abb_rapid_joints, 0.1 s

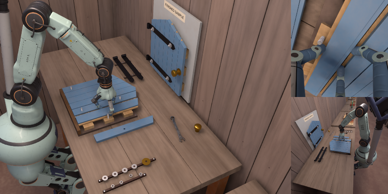R joints 24 4 127 7 41 -120, 305 -141 53, -1 2 -100, 0 100 2, 55, tips 0 -40 147, 28 19 145, -27 19 146. Torso joints 207. Base. Camera -29 -1202 1070, 35 68 -65, 89 -45 2
MoveAbsJ [24.5,4.0,127.0,7.5,40.8,-119.8], vmax, fine, tool0;
g_MoveTo 55.4;
Set_thumb [0.0,-40.1,146.6];
Set_index [27.6,19.3,145.5];
Set_middle [-27.2,19.3,145.6];
Set_torso [207.1];
Set_base [0.0,0.0,0.0];

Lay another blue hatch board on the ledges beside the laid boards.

MoveAbsJ [24.5,4.0,126.9,7.4,40.8,-119.7], vmax, fine, tool0;
g_MoveTo 65.9;
Set_thumb [0.0,-43.0,146.6];
Set_index [37.7,21.3,146.5];
Set_middle [-37.2,21.3,146.6];
